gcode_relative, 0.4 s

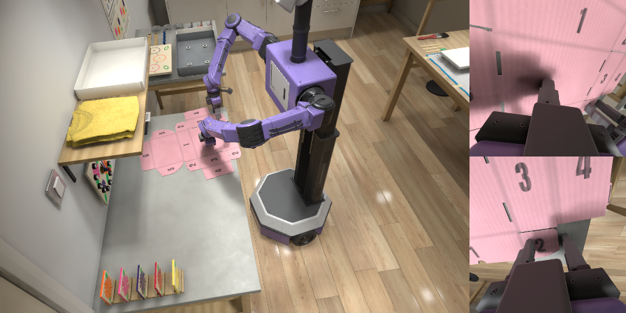R 363 -289 15, 0 8 -100, 1 -100 -8, 52. L 465 -86 16, 0 -44 -90, 1 -90 44, 0. Base. Camera 616 1045 1150, -16 -65 -74, -95 30 -6

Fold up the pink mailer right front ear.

T1 G91 G1 X-0.6 Y6.3 Z3.5 A0.0 B0.0 C0.0 S51.9
T2 G91 G1 X-0.4 Y-0.6 Z-0.6
